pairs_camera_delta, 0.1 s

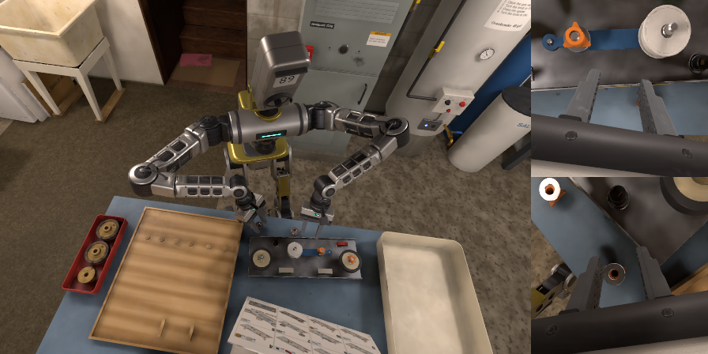R -20 181 1026, 34 71 61, -55 68 -48, 38. L 165 207 1006, -15 84 52, -96 -24 11, 42. Base. Camera 1014, 5 -55 -83

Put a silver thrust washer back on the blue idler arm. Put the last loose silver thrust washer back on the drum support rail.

R: position x=-2 y=-8 z=+17 rotation rx=+1.3 ry=-0.7 rz=+2.4 | L: position x=-37 y=-15 z=+22 rotation rx=+0.2 ry=+2.0 rz=+3.5 | base forward=+0 left=+0 turn_left=+0.0
